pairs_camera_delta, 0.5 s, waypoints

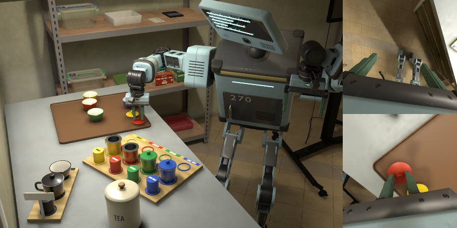R -160 15 1818, 0 88 47, -100 0 1, 28. L 459 -13 1306, 0 89 46, -94 -15 29, 110. Base. Camera 1654, 0 -89 -46

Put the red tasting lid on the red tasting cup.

R: position x=+0 y=-3 z=-4 grip=-20 | L: position x=+0 y=+0 z=+0 | base forward=+0 left=+0 turn_left=+0.0
